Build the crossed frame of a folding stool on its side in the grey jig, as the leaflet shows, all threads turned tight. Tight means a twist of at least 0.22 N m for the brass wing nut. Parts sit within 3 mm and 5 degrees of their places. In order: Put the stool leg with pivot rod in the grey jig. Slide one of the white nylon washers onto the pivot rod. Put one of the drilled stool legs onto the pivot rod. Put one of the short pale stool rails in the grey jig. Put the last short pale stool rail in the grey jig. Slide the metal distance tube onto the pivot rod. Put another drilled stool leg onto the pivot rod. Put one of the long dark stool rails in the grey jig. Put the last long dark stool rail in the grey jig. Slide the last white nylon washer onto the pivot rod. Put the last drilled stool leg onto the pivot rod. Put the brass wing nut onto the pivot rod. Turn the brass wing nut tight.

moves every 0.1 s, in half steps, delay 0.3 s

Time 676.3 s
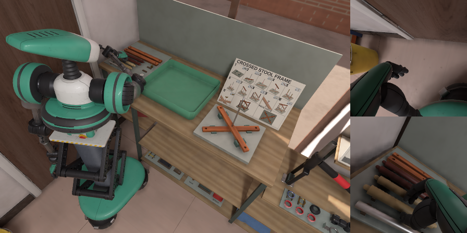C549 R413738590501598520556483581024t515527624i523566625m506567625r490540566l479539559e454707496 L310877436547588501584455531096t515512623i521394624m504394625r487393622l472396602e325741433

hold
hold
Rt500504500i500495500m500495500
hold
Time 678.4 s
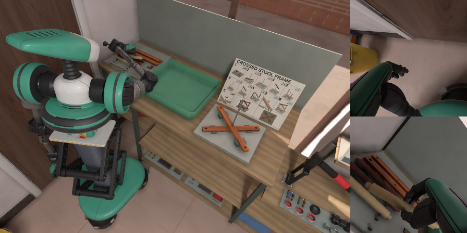C549 R436717582526595520537471588015t515531624i523562625m505562625r490541558l479541552e475701494 L310877436547588501584455531096t515512623i521394624m504394625r487393622l472396602e325741434

R596474468494484466500e577474450
R596472468494484466500e575468443
R596472468497484466500e573468436 Le500500500
R595474466497484466500
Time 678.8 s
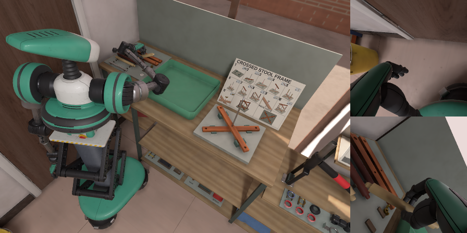C549 R457711575547585523518466592015t515531624i523562625m505562625r490542556l478542551e492698486 L310877436547588501584455531096t515512623i521394624m504394625r487393622l472396602e325741433

R597474465497484466500
R598472467497484466500
R596474468495484467500
R590474470495484467500
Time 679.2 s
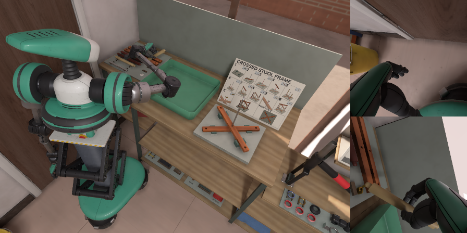C549 R476705569562573527500466594015t515531624i523562625m505562625r490543556l478541551e507692472 L310877436547588501584455531096t515512623i521394624m504394625r487393622l472396602e325741434

R581478471496486472500
R567482475497488478500
R553486482498492482500
R533490488500494488500
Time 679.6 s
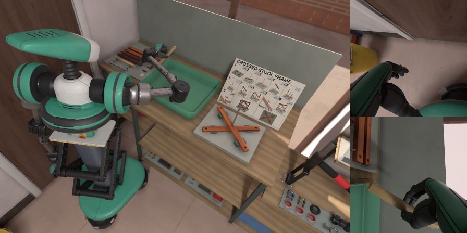C549 R497699563575557533480471594015t515531624i523562625m505562625r490543556l478541551e518684455 L310877436547588501584455531096t515512623i521394624m504394625r487393622l472396602e325741434

R514496496
Rt503534485m500484493
hold
hold
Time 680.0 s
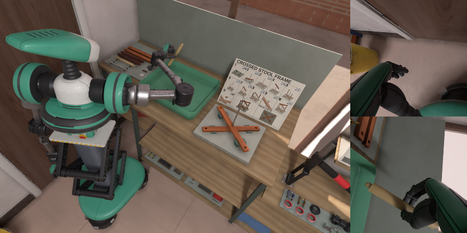C549 R511695558581544539468477592015t515531624i523562625m505561625r490543556l478541551e522678443 L310877436547588501584455531096t515512623i521394624m504394625r487393622l472396602e325741434

B498498496
B493493485
B486486470
B478480454
